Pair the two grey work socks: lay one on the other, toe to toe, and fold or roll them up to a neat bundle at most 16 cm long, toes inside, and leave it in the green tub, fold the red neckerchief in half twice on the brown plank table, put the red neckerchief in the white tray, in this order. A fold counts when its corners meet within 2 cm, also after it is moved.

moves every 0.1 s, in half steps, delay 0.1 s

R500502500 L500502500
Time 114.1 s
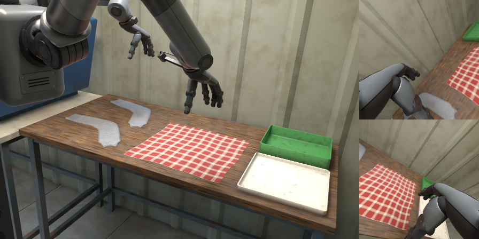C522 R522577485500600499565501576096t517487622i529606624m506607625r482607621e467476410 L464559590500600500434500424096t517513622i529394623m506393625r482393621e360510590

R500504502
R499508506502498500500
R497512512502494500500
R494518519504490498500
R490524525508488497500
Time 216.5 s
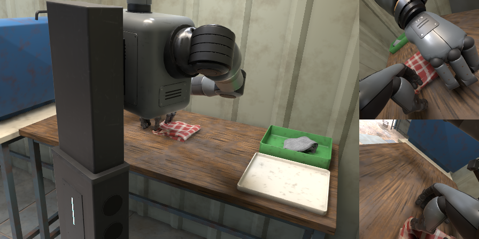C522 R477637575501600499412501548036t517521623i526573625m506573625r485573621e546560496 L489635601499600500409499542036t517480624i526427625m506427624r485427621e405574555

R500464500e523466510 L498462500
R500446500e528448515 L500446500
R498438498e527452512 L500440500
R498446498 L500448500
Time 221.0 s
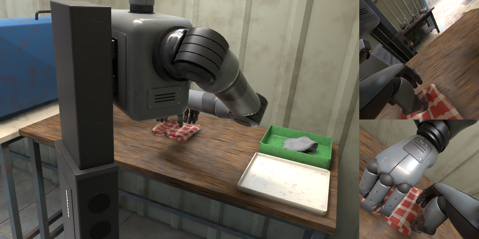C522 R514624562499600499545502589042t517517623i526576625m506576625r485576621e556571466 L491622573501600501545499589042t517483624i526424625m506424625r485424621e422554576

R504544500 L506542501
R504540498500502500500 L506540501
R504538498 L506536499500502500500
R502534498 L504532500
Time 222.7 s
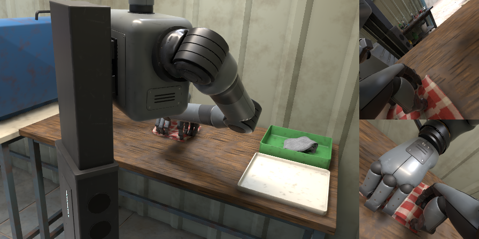C522 R515637562500600499546501589034t517521624i526571625m506572624r485572621e552575464 L494636573500600501546500589035t516479624i526426624m506428624r485429621e428563574

R503512506t500504500i499493500m500496501r500495500 L501510506500500500500t500495500i500504500m500504500r500505500
R502512504t500505500i499493500m500496501r500495500 L501510506500500500500i500504500m500504500r500505500
R502512504t500505500i499493500m500496501r500495500 L503510508t500497500i500504500m500504500r500505500
R502512504t500505500i499492499m500495500r500495500 L503510508500500500500t501496500i500504500m500504500r500505500
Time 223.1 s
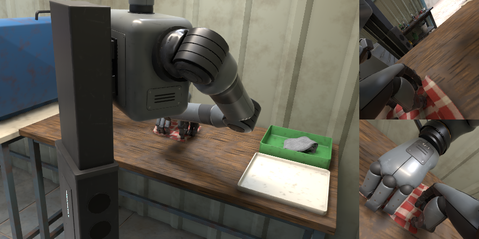C522 R515637563500600499546501589024t517525624i525564625m506566624r486566621e551575465 L494636574499600500546500589027t516474624i526429625m506432624r486435621e428563574

R502512504t500505500i499492499m500495500r500495500 Lt500496500i500505500m500504500r500505500
R504512504t500506499i499492499m500496500r500495500 L501512506t500496500m500505500r500505500
R504512504500502500500t500507500i499494500m500496501r500495500 L503510508t500495500i500505500r500505500
R504512504t500507500i499494500m500496501r500495500 Lt500494500i500505500m500505500r500506500
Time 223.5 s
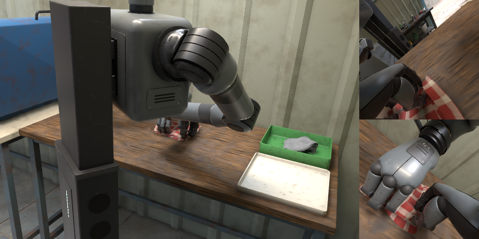C522 R516637564500600499546501589013t517529624i524556625m506560624r486559621e551575465 L494636575499600500546500589021t516471624i525432625m506436624r486440621e429563574

R505512506498500500500t500502499i499493499m500496500r500495500 L501512508t500494500i500505500m500505500r501506500
R505514506i499493498m500495500r500495500 L501512508498500500500t500494500i499506500m500505500r501506499
R505514506m500495500r500495500 L503512508t501493499i499506500m500505500r501507499
R505512506r500495500 L503512508t501492499i499507500m500506500r501506499
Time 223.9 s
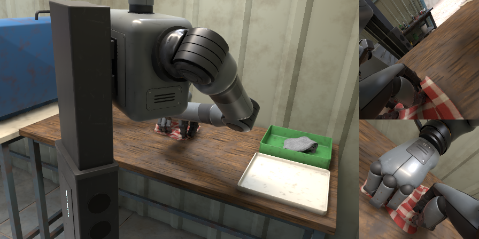C522 R516638564500600499546501589008t516528624i524550625m506554624r487553621e551575466 L495636575499600499547501588012t516467625i525437625m506440625r487446621e430563574

R504512504m500496501r500495500 L501510506t501492499i499508499m500506499r500505500
Rt501504500m500496501 Lt500498499i499508499m500501499
Rt501506499i500500501m500501500 L498512504t501488496i499508497m500504498r500500499
Rt502519495i499493497m500498498 Lt503476491i499513495m500508497r500500499
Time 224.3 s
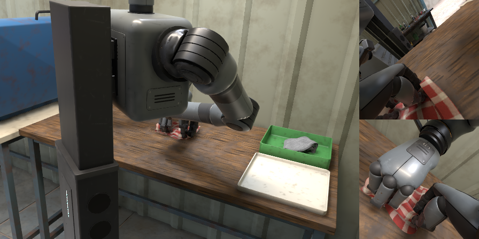C522 R516637565500600499546501589007t517526624i524549624m506550625r487548621e551575466 L495636575499600499547501588007t516465624i524443626m506442625r487450622e430563574

R502514500t503530490i499486494m500494497 Lt505466485i499518492m500511496
Rt504534486i499482491m500492496 L498510504i499518492
Rt504531487
Lt506469485
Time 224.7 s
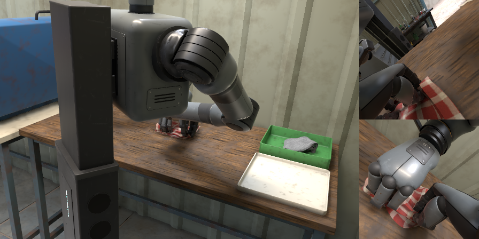C522 R517637565500600499546501589000t516533623i524549625m506549623r487549621e550575466 L495636575500600499547501588002t515462624i524443625m506443625r487448621e430563574

R502514500m500493496 Lm500511495
Rm500492497
Rt504531488i498481491
R502502498498498500500t504531487m500492496 L498502500502498500500t506469485
R503488494498496500500m500492496 L498488496504496498500
R506484483498490502500i498480490m500491495 L500484480504490498500i498519492
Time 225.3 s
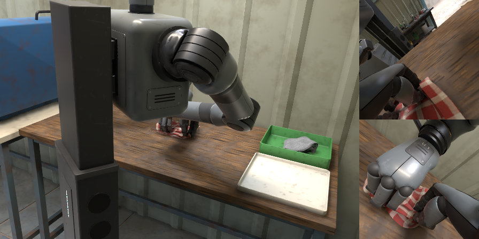C522 R517637565500600499545501589000t516533623i524550625m506550624r487549621e551574466 L495635575500600499546500589001t515461623i524443625m506444625r487448622e429563574

R509486469500482500500 L502488456504482500500
R512492461500476500500 L504494439502476500500
R514496458500474500500 L506498437500474500500r500503499
R516500460500474500500e547482463 L510500439500474500500
